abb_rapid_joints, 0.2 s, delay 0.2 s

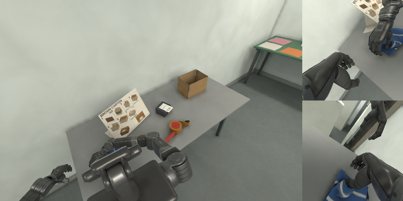R joints 57 6 -80 67 88 -42 -43, 446 156 833, 1 20 -98, 5 98 20, 40, tips 15 19 124, 21 74 125, 4 74 125, -13 75 122, -27 77 109. L joints 79 81 -99 117 56 -33 32, 431 322 934, 9 -4 -99, -93 35 -10, 45, tips 15 -17 124, 21 -77 125, 4 -77 125, -13 -78 122, -27 -79 109. Torso joints 349. Base. Camera -190 -26 1876, 67 -32 -67, -49 -87 -8
T_ROB_R: MoveAbsJ [57.4,6.1,-79.8,67.1,87.9,-41.6,-42.6], vmax, fine, tool0;
T_ROB_R: g_MoveTo 40.0;
T_ROB_R: Set_thumb [14.7,19.0,124.1];
T_ROB_R: Set_index [21.1,74.0,125.4];
T_ROB_R: Set_middle [3.8,74.1,125.0];
T_ROB_R: Set_ring [-12.6,74.5,121.6];
T_ROB_R: Set_little [-27.3,77.0,109.2];
T_ROB_L: MoveAbsJ [78.8,80.8,-99.0,117.5,56.3,-33.2,32.3], vmax, fine, tool0;
T_ROB_L: g_MoveTo 45.4;
T_ROB_L: Set_thumb [14.8,-16.5,124.2];
T_ROB_L: Set_index [21.3,-76.9,125.1];
T_ROB_L: Set_middle [3.8,-77.1,125.2];
T_ROB_L: Set_ring [-12.7,-77.9,121.7];
T_ROB_L: Set_little [-27.3,-79.3,109.3];
Set_torso [348.5];
Set_base [0.0,0.0,0.0];

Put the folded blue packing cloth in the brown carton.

T_ROB_R: MoveAbsJ [56.9,6.3,-81.0,70.5,84.8,-40.0,-38.2], vmax, fine, tool0;
T_ROB_R: g_MoveTo 40.1;
T_ROB_R: Set_thumb [14.8,19.6,124.2];
T_ROB_R: Set_index [21.1,74.1,125.4];
T_ROB_R: Set_middle [3.9,73.7,125.0];
T_ROB_R: Set_little [-27.0,76.4,109.1];
T_ROB_L: g_MoveTo 45.3;
T_ROB_L: Set_thumb [14.6,-16.4,124.1];
T_ROB_L: Set_index [21.3,-77.3,125.0];
T_ROB_L: Set_middle [3.8,-77.0,125.2];
T_ROB_L: Set_ring [-12.8,-77.7,121.7];
T_ROB_L: Set_little [-27.2,-79.1,109.3];
Set_base [-0.1,-0.1,0.0];
